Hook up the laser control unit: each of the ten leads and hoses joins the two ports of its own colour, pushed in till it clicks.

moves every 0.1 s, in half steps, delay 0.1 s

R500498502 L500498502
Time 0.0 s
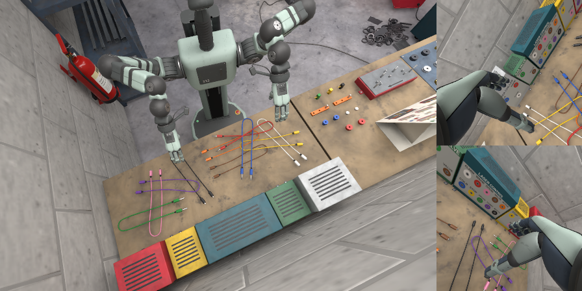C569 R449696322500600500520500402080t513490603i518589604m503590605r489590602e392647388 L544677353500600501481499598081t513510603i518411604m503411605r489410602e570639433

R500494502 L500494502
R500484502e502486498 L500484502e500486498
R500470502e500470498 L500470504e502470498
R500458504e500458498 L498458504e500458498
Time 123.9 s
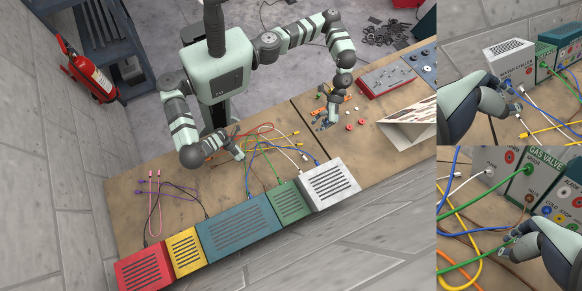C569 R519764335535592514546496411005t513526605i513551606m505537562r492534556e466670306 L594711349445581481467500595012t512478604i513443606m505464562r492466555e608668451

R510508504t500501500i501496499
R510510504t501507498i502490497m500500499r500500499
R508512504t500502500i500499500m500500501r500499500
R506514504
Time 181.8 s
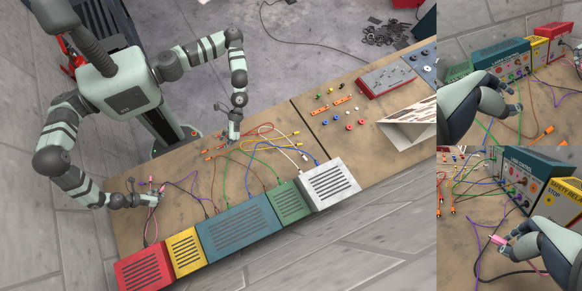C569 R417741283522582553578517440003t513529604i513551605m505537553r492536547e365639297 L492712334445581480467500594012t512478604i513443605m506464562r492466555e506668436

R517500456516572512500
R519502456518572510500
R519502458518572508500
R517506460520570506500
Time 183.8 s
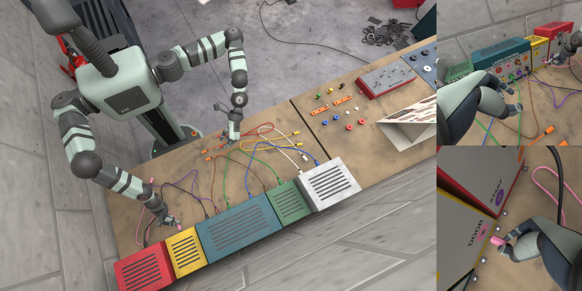C569 R435758250575559471434570471003t513529604i513551605m505537553r492536547e379659298 L492712334445581480467500594012t512478604i513443605m506464562r492466555e506668436

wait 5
R496496496
R496496490
R498498488
R498500490
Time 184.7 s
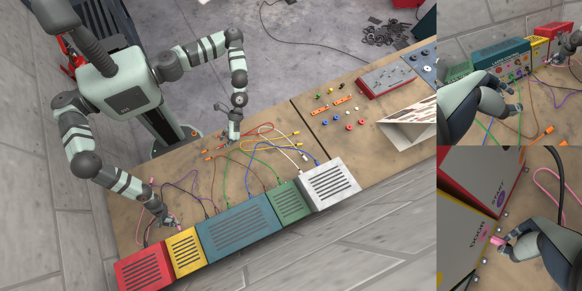C569 R434758249575559471434570471003t513529604i513551605m505537553r492536547e379659297 L492712334445581480467500594012t512478604i513443605m506464562r492466555e506668436

R500498492
R500498494
R500498494
R500498494
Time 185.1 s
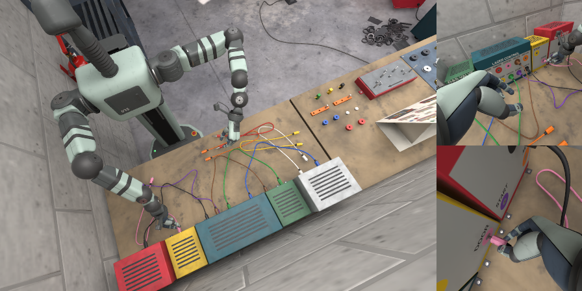C569 R435758247575559471434570471003t513529604i513551605m505537553r492536547e379660297 L492712334445581480467500594012t512478604i513443605m506464562r492466555e506668436

R502498494
R504498492
R504496488
R504494486
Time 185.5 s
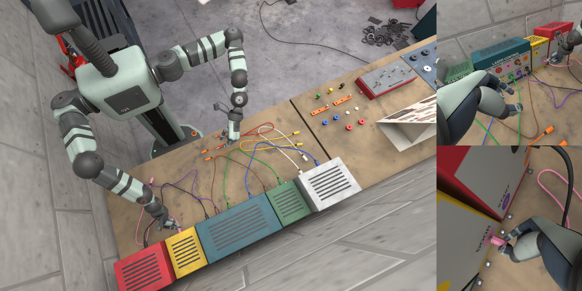C569 R436758246575560471434569472002t511529604i513551605m505537553r492536547e380661298 L492712334445581480467500594012t512478604i513443605m506464562r492466555e506668436

hold
Ri505474487m500501499
hold
hold
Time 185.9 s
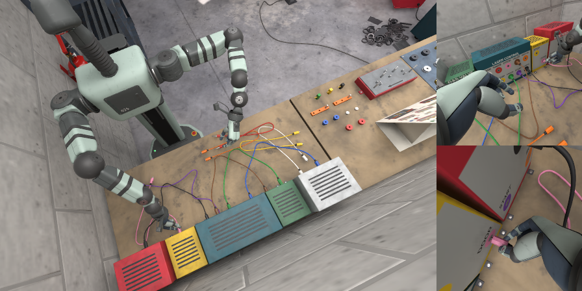C569 R436758246575560472434569472003t511529604i513551605m506538552r492536547e380662298 L492712334445581480467500594012t512478604i513443605m506464562r492466555e506668436

R506492486t508530484i507468481
R508488480t508531483i507467480
R511486476t508532483
R513486474
Rt508532482 L500500498500502500500
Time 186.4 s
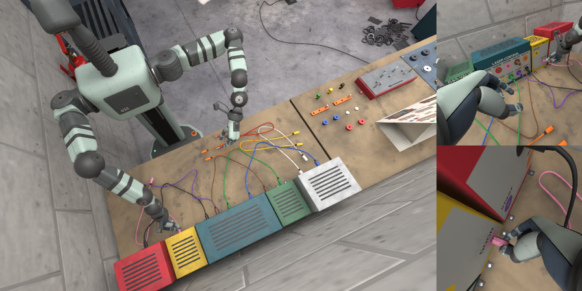C569 R436757244575560472433569472002t508530603i513552605m506538552r492536547e380663298 L492711335445581480467501594012t512478604i513443605m506464562r492466555e506668436

R512490480
L498500498500500500500
L498500500
hold
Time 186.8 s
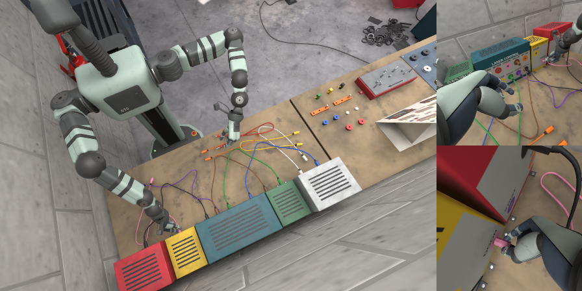C569 R436757243574561472433569473001t506531602i513552605m506538552r492536547e380663298 L492712334444581480467500595012t512478604i513443605m506464562r492466555e506668436

R508490488t508524489i505473487
R506494492t503509497i502490497
R502498498t500499500i500499500
R500498500i499500500
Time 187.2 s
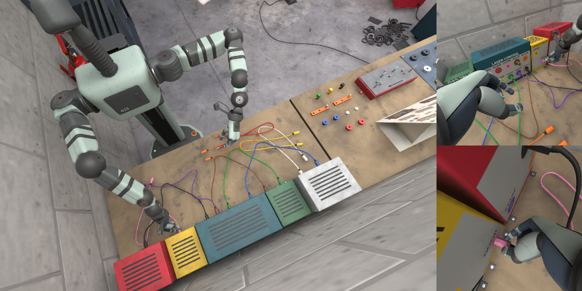C569 R436757243575560471434569472002t505531602i513553606m506538552r492536547e380663298 L492712334444581480467501595012t512478604i513443605m506464562r492466555e506668436

R500500504t501499500i500500499
R496502514498500498500t501499500
R489506524496500498500t501497500i500502500e500492502
R485506528496500498500t500496500i500503500e504492502
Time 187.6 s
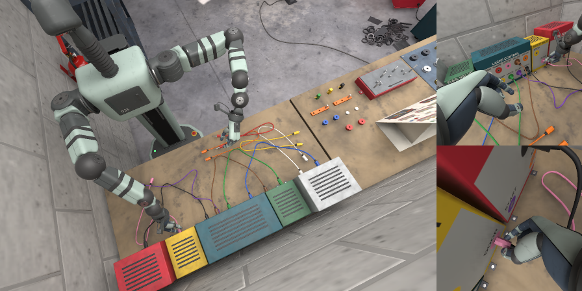C569 R436758245575559470434570471005t505529603i513555605m506538552r492536547e380661298 L493712334444581481467500595012t512478604i513443605m506464562r492466555e506668436

R487504524496500498500
R492502514t503496501i500501500m500499504r500499504
Rt505497502i500499500m500498506
Rt506498502m500500506r500499504
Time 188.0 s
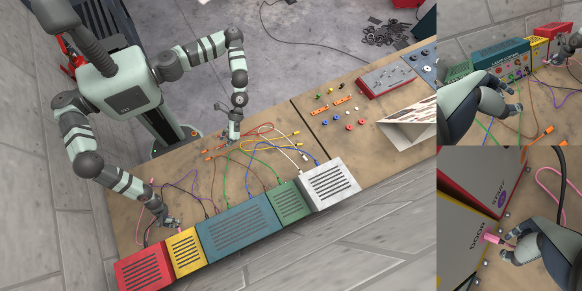C569 R435759249576557469435570469010t507524603i513557605m506538554r492535549e380660298 L492712334444581480467501595012t512478604i513443605m506464562r492466555e506668436

Rm500500503r500499505
Rt503501500i500499500m500500505r500499505
R496498502500498500500t501505500i500495500
R494496500t501505500
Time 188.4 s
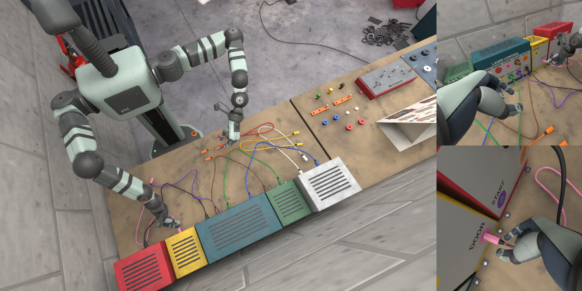C569 R435759249576557469435570469010t512523604i513556605m506537560r492534554e380660298 L492712334444581480467500595012t512478604i513443605m506464562r492466555e506668436

Ri500495500
R498498500t500504500i500495500
R500498500t500504500i500495500
R498498498t500504500i501495500
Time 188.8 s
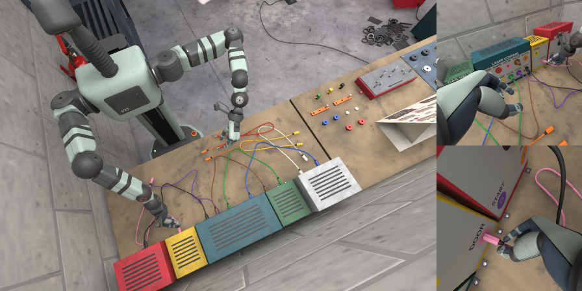C569 R434759248576557470435570469002t512529605i513550606m506537562r492534555e380660298 L492712334444581480467500595012t512478604i513443605m506464562r492466555e506668436

R498498498t500505500i501494500
Rt500501500i500497500
R500496498t501509497i501490496m500500499r500500499
R502496498t502518493i503482492m500500497r500500497
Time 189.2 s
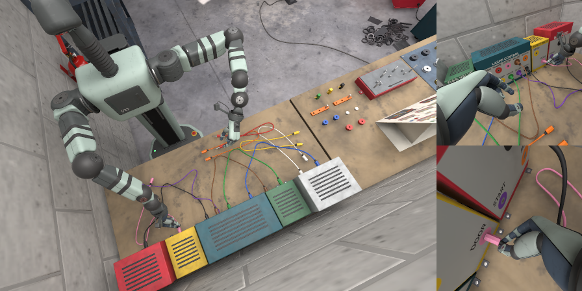C569 R434759248576558470435570469000t512530605i513547606m506537562r492534555e380660298 L492712334444581480467501595012t512478604i513443605m506464562r492466555e506668436

R502494496t503523490i504477489
R504492490500500498500t504524489i505476488m500500497
R504488484t503523490m500500497r500500498
R506486480r500500498
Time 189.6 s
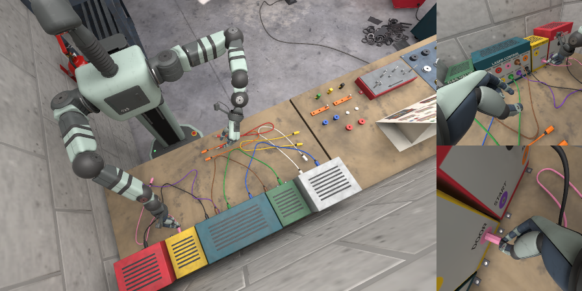C569 R435758248576558471435570470000t511535603i514546606m506537559r492534553e380660298 L492712335444581480467501595012t512478604i513443605m506464562r492466555e506668436

R507484478m500500497r500500498
R509482472r500500498
R509480468
R511478466m500500498r500500498
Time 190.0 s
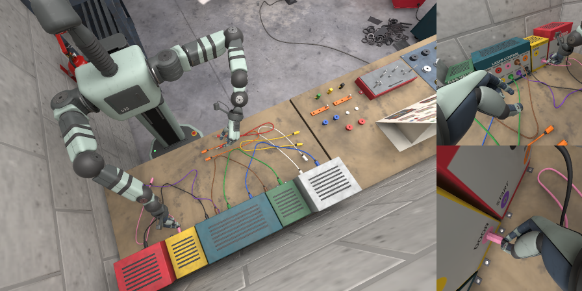C569 R436758248576559472435570471000t510537603i513546606m506537556r492534550e380661298 L492711335445581480467501595012t512478604i513443605m506464562r492466555e506668436

hold
hold
R511480466i505475488m500501498r500501498
R513482466
R515482466
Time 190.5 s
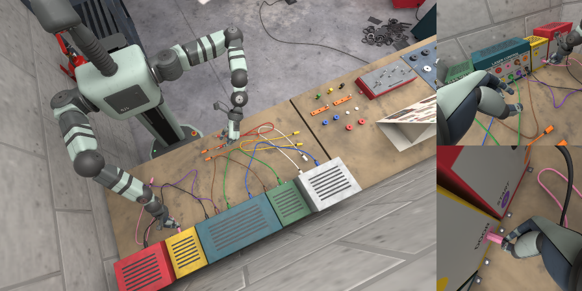C569 R436758248576560473434570471000t509537603i513547606m506537554r492535548e380662298 L492711335445581480467501595012t512478604i513443605m506464562r492466555e506668435

R515484466
R515484466r500501499
hold
hold
